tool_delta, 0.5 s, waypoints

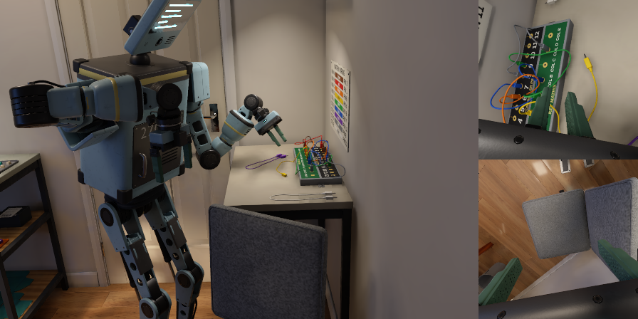R -201 390 1096, 0 100 0, 53 0 85, 110. L 146 511 1729, 51 73 -46, -79 60 8, 22. Base. Camera 637, -2 32 95, 100 6 0

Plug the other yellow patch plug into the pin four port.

R500500501 L520540539481519422500 B500500500
